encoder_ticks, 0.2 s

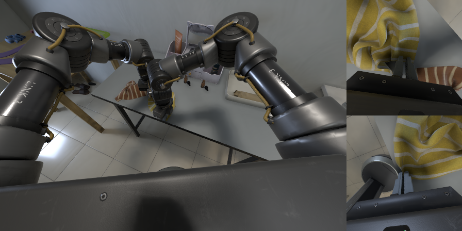R joints 97 -4 -114 97 -65 4 134, 449 12 15, 1 0 -100, 84 -55 1, 4. L joints 99 0 -127 69 -57 21 -22, 605 81 18, 0 -1 -100, 8 100 -1, 9. Torso joints 627. Base. Head -5 58. Camera 119 -6 559, 53 -5 -85, -9 -100 0
3151,1998,753,3149,1306,2091,3570,4,3177,2051,597,2836,1403,2290,1797,9,627,0,0,2048,1990,2707

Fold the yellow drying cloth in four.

3150,1997,752,3147,1307,2090,3569,0,3181,2061,602,2845,1404,2291,1798,17,627,0,0,2048,1989,2706
